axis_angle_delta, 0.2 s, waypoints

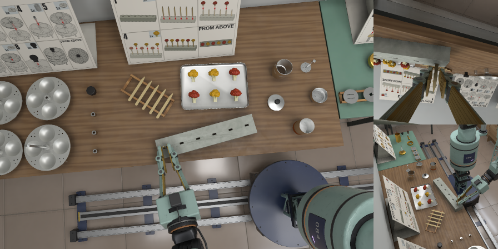R 650 -341 899, 15 -89 -42, 99 17 0, 19. Base. Camera 578 -310 1807, -1 -13 -99, -99 10 0

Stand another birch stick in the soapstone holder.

position: -0.1 1.0 1.7; rotation: 0.76 -0.49 0.42 1.2
